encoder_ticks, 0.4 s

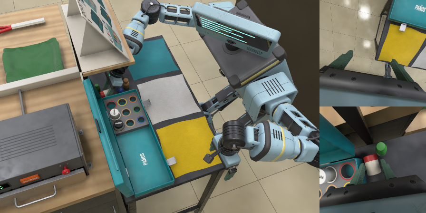R joints 132 29 -104 83 77 -62 -120, 689 -147 32, 47 7 -88, 2 -100 -7, 46. L joints 25 114 29 106 119 -101 27, 405 439 229, 0 0 -100, 0 -100 0, 110. Torso joints 307. Base. Camera 819 783 1278, -23 -51 -83, -94 35 5
3547,2376,868,2993,2919,1345,680,46,2337,3346,2378,3253,3400,899,2352,110,307,0,0,2048

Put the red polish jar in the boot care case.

3550,2367,844,2985,2924,1359,682,46,2334,3349,2379,3249,3402,899,2350,110,305,0,0,2048
